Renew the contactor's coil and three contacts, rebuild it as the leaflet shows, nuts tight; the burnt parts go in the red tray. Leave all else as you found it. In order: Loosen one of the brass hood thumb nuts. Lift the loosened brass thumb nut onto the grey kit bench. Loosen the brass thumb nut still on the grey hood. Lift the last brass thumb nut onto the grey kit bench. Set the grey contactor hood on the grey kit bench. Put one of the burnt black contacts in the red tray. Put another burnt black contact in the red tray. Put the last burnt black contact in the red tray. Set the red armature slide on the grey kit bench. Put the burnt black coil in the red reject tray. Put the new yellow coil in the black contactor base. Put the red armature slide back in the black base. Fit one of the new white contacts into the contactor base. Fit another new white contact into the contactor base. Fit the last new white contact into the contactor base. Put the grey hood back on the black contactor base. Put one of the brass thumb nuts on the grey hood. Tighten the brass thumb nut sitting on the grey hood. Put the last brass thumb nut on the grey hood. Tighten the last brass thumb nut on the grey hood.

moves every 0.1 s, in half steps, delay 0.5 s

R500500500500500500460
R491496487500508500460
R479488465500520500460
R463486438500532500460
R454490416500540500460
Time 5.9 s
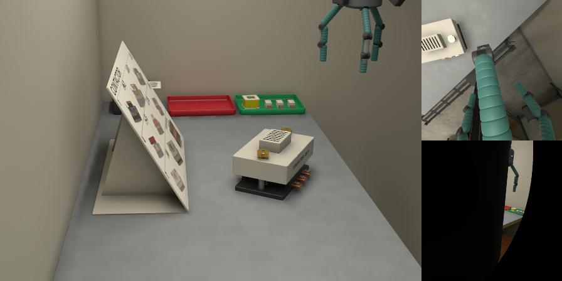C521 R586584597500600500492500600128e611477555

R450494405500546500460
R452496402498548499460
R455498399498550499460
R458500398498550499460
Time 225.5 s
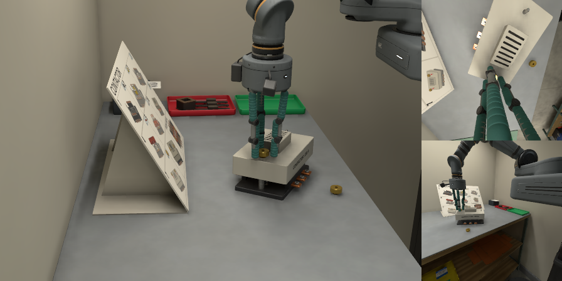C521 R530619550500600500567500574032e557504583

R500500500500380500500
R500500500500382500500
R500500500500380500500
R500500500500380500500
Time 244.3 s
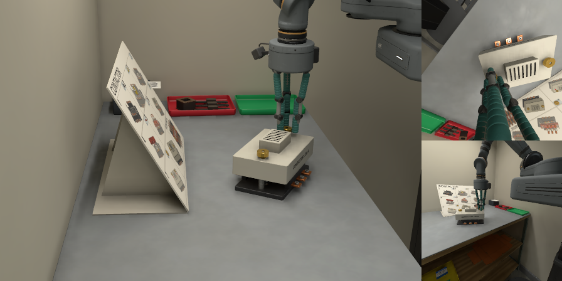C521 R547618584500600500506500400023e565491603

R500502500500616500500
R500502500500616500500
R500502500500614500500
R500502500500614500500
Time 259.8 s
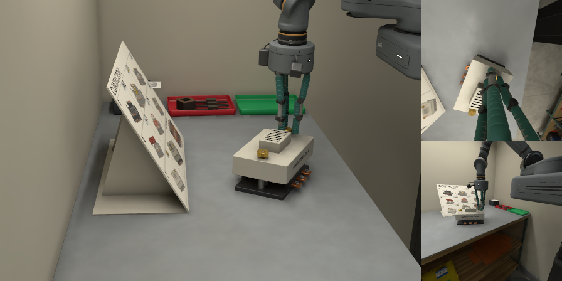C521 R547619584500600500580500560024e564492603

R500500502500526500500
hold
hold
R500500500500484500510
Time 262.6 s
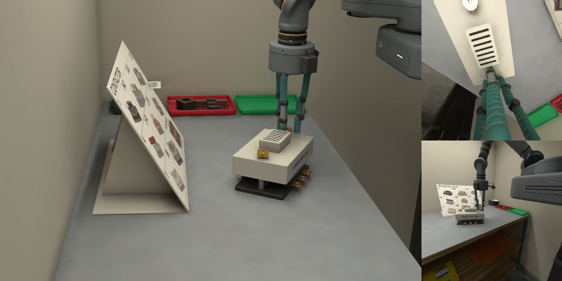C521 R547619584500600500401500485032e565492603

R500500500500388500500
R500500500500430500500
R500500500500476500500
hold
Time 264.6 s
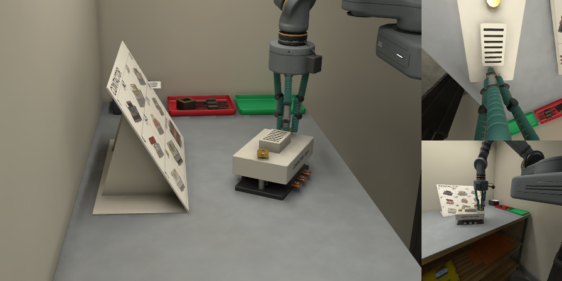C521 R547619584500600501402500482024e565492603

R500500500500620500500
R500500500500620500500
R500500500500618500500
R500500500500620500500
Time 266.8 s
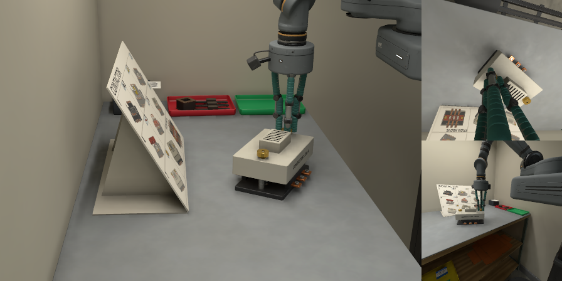C521 R547619584500600500584500446023e564492603

R500500500500382500500
R500500500500382500500
R500500500500380500500
R500500500500378500500
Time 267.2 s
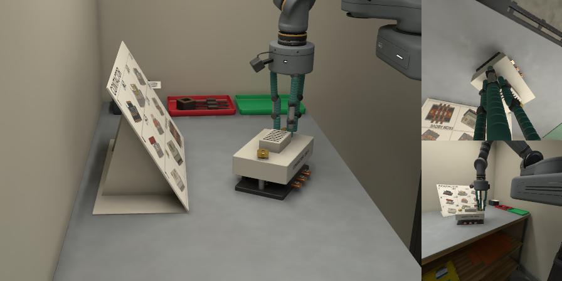C521 R547619584500600500596500472032e564492603

R500500500500380500500e504504506
R500500500500380500500
R500500502500382500500
R498500500500382498500
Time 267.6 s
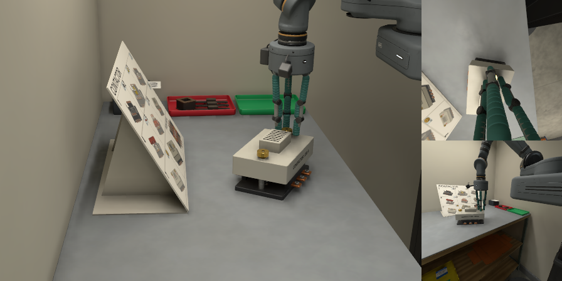C521 R547619584500600500583500556032e564492602

R498500498500382498500
R500500500500380500500
R502500500500380500500
R502500500500380500500
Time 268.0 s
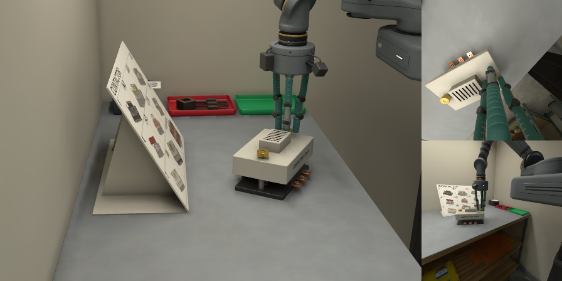C521 R547619584500600500507500600032e565492603

R500500500500380500500
R498500500500380500500
R500500500500382500500
R500500500500380500500
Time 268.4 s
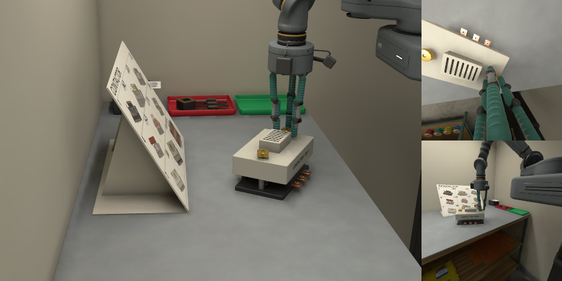C521 R547619584500600500427500568032e565492603

R500500500500380500500
R500500500500380500500
R500500500500380500500
R500500500500380500500
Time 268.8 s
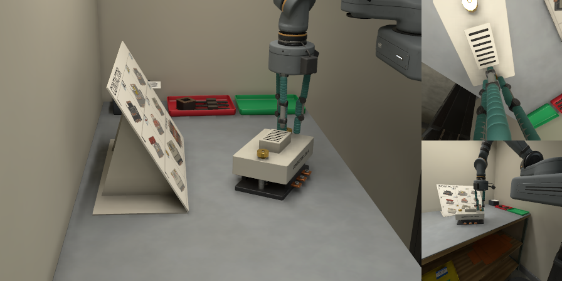C521 R547619584500600500401500485032e564492603

R500500500500390500500
R500500500500432500500
R500500500500474500500
hold
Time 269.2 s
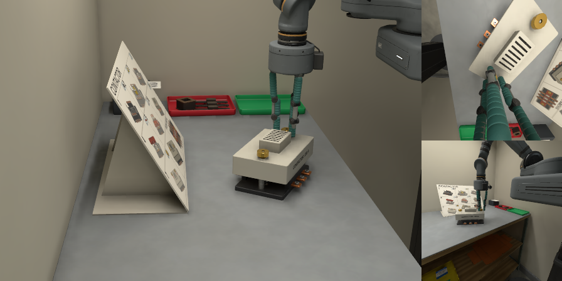C521 R547619584500600500450500414032e564492603

hold
R500500500500516502485
R498500500500538502500
R500500500500572500500
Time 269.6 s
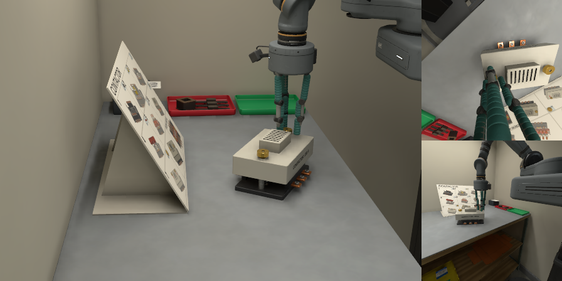C521 R547619584500600500521500402032e564492603

R500500500500602500500e504502506
R500500498500616500500
R500500498500618500500
R498500498500620500492
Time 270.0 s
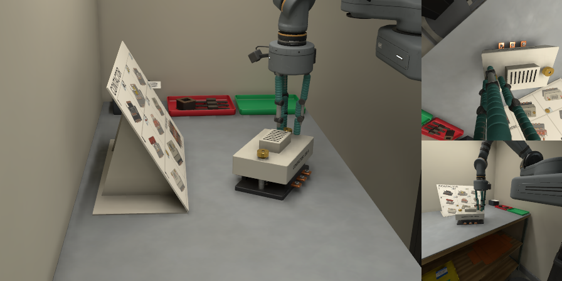C521 R547619584500600500519500402031e564492603

R498500500500620500500
R498500500500620500500
R498500500500620500500
R498500500500618500500
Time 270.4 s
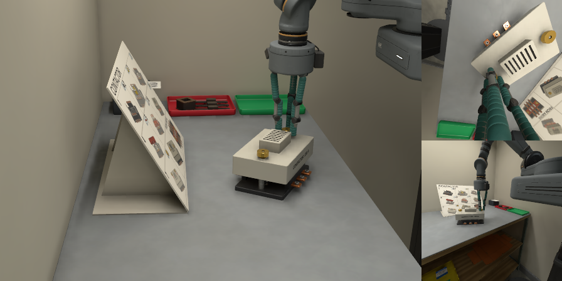C521 R547619584500600500453500412024e565492603

R498500500500618500500
R498500500500620500500
R498500500500620500500
R498500500500620500500
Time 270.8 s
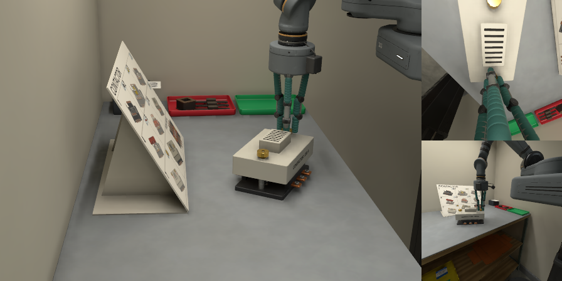C521 R547619584500600501402500481024e565492603

R500498500500620500500e502502504
R500498500500620500500
R500498500500620500500
R500498500500618500500
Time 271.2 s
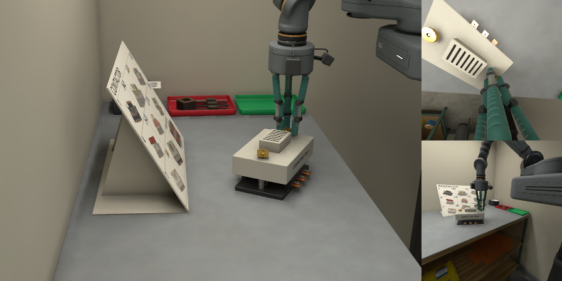C521 R547619584500600500423500564024e564492603

R500498500500612500500
R500498500500570500500
R500498500500526500500
hold
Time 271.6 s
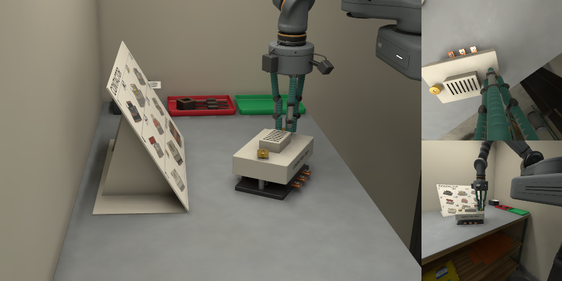C521 R547619584500600500503500600023e564492603

hold
hold
hold
hold
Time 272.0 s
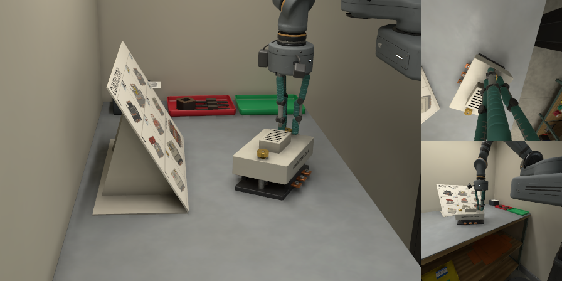C521 R547619584500600500569500573023e564492603

R502496500
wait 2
R502496500500540500490
R502496500500578500500
R502496500500588500500e504498504
R502496500500582500500
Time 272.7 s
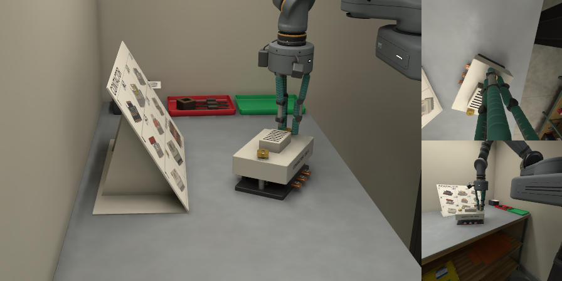C521 R547619584500600500570500571023e564492603

R502496500500572500500
R502496500500562498500
R500496498500540498500
hold
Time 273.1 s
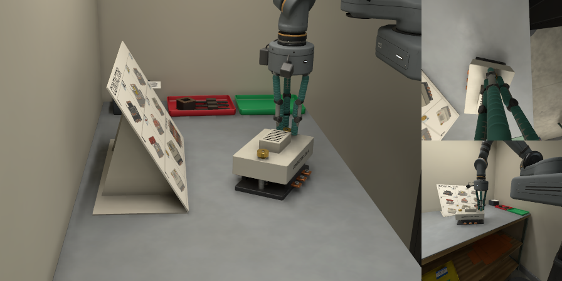C521 R547619584500600500590500543023e564492603

hold
R498496498500504502512
hold
R498498498
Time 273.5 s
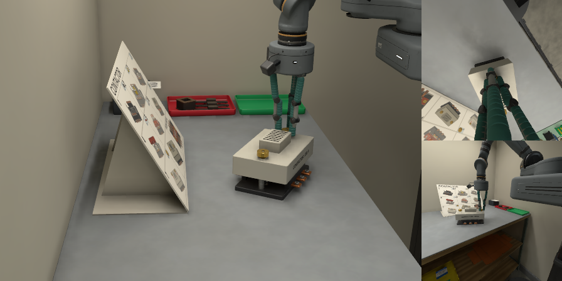C521 R547619584500600500600500500024e564492603

hold
R502498502
R502482502
R500464500
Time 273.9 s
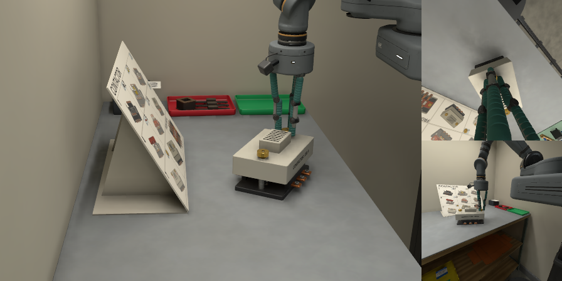C521 R547619584500600500600500495028e564492603

R500442500
R500424500
R502418500
R502422500
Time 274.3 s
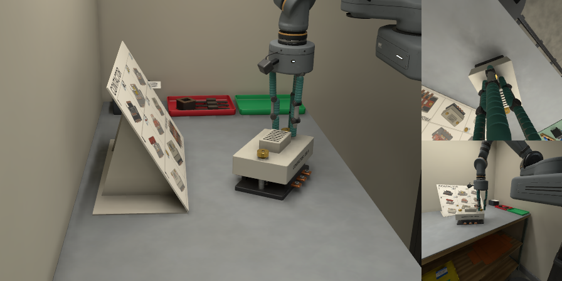C521 R547618584500600500600500495036e565491603

R500436500500500498500
R498450500
R500474500
R500492498
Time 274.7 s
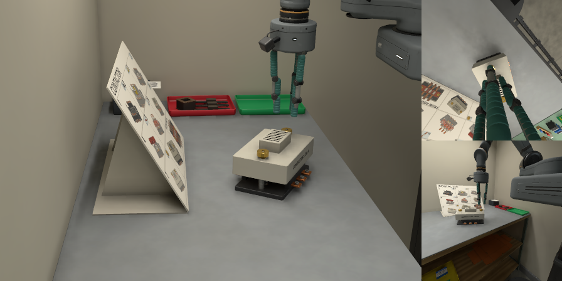C521 R547604584499600500600501495036e570484609

hold
hold
hold
hold
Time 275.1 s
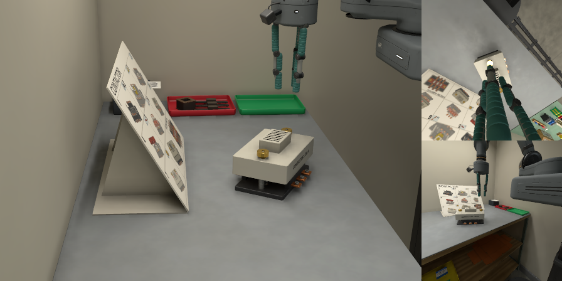C521 R547591584500600499600500495036e576478616

hold
R500502500
hold
hold
hold
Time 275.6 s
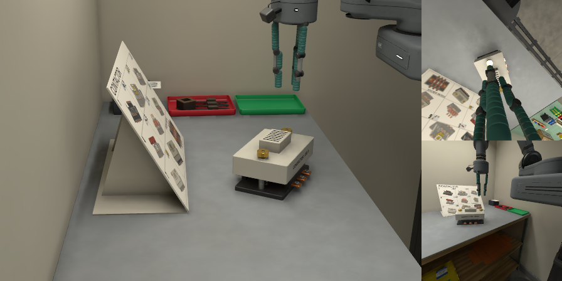C521 R547591584500600500600500495036e577478616

hold
hold
hold
hold
hold
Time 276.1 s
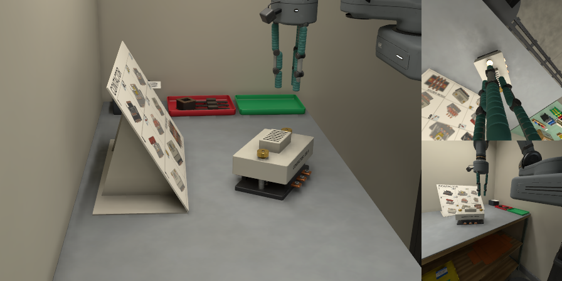C521 R547591584500600500600500495036e577478616

hold
hold
hold
hold
